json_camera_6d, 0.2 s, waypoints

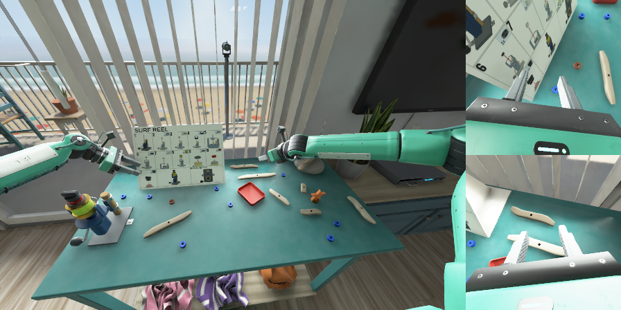R 161 8 758, -39 18 90, 85 -32 43, 52. L -417 58 674, 62 43 66, 40 55 -73, 52. Base. Head -7 36. Camera 600, 1 -80 -60
{"right": {"position": [0.161, 0.008, 0.758], "rotation": [-0.363, -0.931, 0.029, 0.846, -0.316, 0.430], "gripper": 0.052}, "left": {"position": [-0.417, 0.058, 0.674], "rotation": [0.676, -0.716, -0.176, 0.396, 0.554, -0.733], "gripper": 0.052}, "base": [0.000, 0.000, 0.000], "head": [-0.123, 0.635]}

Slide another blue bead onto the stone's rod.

{"right": {"position": [0.161, 0.008, 0.758], "rotation": [-0.363, -0.931, 0.030, 0.846, -0.316, 0.430], "gripper": 0.053}, "left": {"position": [-0.463, 0.083, 0.677], "rotation": [0.687, -0.693, -0.218, 0.330, 0.565, -0.756], "gripper": 0.052}, "base": [0.000, 0.000, 0.000], "head": [-0.123, 0.635]}
